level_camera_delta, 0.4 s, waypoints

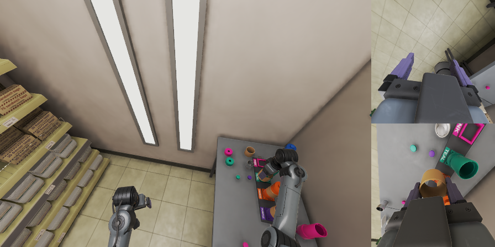R 462 781 308, -1 100 0, 92 0 40, 62. L -231 789 142, 0 100 0, 97 0 25, 94. Base. Head -15 48. Camera 1798, 0 75 67, 100 0 0

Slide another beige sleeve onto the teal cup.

R568472537500511499492 L500500500 B500500500
